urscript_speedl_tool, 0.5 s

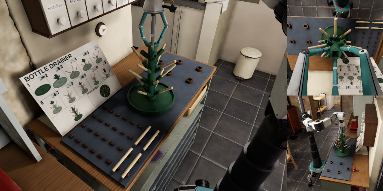R 38 402 783, 0 100 -1, -89 -1 -46, 35, tips 0 -24 199, 22 12 199, -19 11 199. Camera 723, 0 66 75, 100 0 0

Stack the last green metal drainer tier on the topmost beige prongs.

speedl(in_tool([0.000, -0.001, 0.003, 0.00, 0.00, 0.00]), a=5)
rq_move(202)
set_thumb([0.000, -0.042, 0.012])
set_index([0.055, 0.033, 0.020])
set_middle([-0.053, 0.033, 0.022])
